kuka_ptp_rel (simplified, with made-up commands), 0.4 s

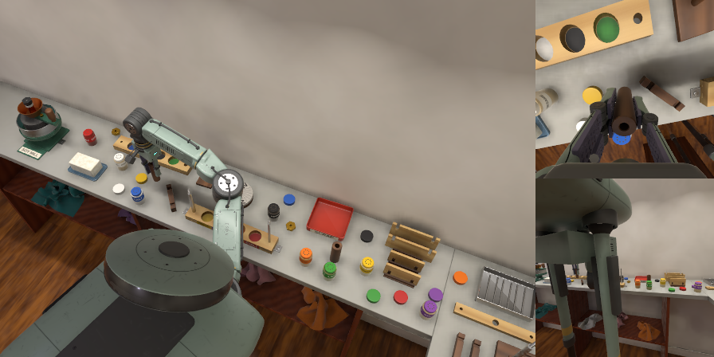R joints -32 103 -82 66 98 -103 100, 481 564 98, 1 0 -100, 0 -100 0, 24. Torso joints 618. Base. Camera -54 -419 1405, 46 39 -80, 63 -77 -1

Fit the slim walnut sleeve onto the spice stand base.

PTP_REL {A1 11.43, A2 3.51, A3 5.03, A4 12.07, A5 5.44, A6 -3.22, A7 2.69}
GRIP(19.9)
SET_torso({t1 1.2})
